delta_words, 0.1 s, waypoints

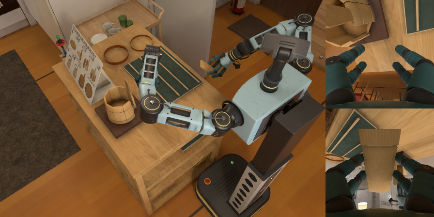R 215 1114 1016, -67 74 5, -7 0 -100, 52, tips 19 -34 131, 19 34 131, -19 33 131, -19 -34 131. L -133 1090 889, -20 97 -11, 92 23 33, 54, tips 19 35 131, 19 -34 131, -19 -35 131, -19 35 131. Base. Camera 1328, -4 82 57, 100 5 0

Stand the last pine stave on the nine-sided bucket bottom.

R right 0 tipaway 0 close 14t500503500i500494499m500495499r500505499 L right 30 up 6 away 15 tipnear 2 ccw 17 tipleft 3 open 1t500501500i500500500m500500500r500500500 B500500500
